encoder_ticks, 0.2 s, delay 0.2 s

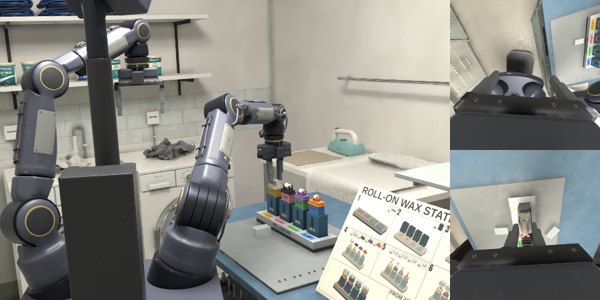R joints 3 51 -52 47 22 82 -59, 565 -484 176, 0 0 -100, 35 -94 0, 26. L joints -51 34 2 49 -14 113 48, 374 -55 457, 0 0 -100, 0 -100 0, 110. Torso joints 577. Base. Camera -1096 -148 622, 98 -10 -20, -11 -99 -4
2087,2626,1453,2583,2300,2982,1379,26,1473,2432,2067,2607,1886,3329,2598,110,577,0,0,2048

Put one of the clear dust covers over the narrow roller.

2102,2609,1442,2519,2301,3055,1396,43,1473,2433,2067,2606,1886,3330,2598,110,577,0,0,2048
